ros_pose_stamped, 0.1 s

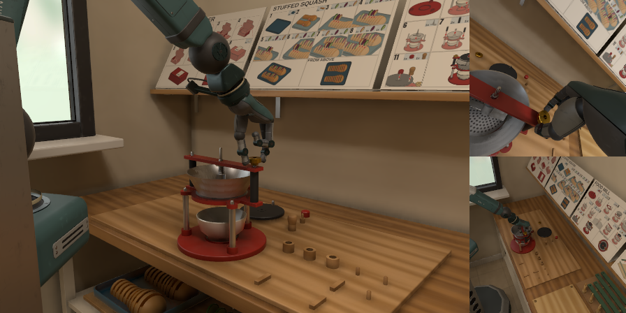R 349 -369 229, 0 0 -100, 59 -81 0, 17, tips 14 25 125, 16 69 126, 6 44 71. Base. Camera -472 -365 382, 98 4 -18, 4 -100 0
pose: {position: {x: 0.3487, y: -0.3694, z: 0.2287}, orientation: {x: -0.951, y: -0.310, z: 0.000, w: 0.001}}
gripper: {position: 0.0168}
thumb: {thumb_x: 0.0144, thumb_y: 0.0251, thumb_z: 0.1251}
index: {index_x: 0.0158, index_y: 0.0693, index_z: 0.1257}
middle: {middle_x: 0.0063, middle_y: 0.0444, middle_z: 0.0707}
base: {forward: 0.0000, left: 0.0000, turn_left: 0.000}

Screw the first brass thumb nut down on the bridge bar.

pose: {position: {x: 0.3488, y: -0.3697, z: 0.2289}, orientation: {x: -0.951, y: -0.310, z: 0.001, w: 0.001}}
gripper: {position: 0.0139}
thumb: {thumb_x: 0.0014, thumb_y: 0.0281, thumb_z: 0.1251}
index: {index_x: 0.0288, index_y: 0.0663, index_z: 0.1258}
middle: {middle_x: 0.0063, middle_y: 0.0444, middle_z: 0.0708}
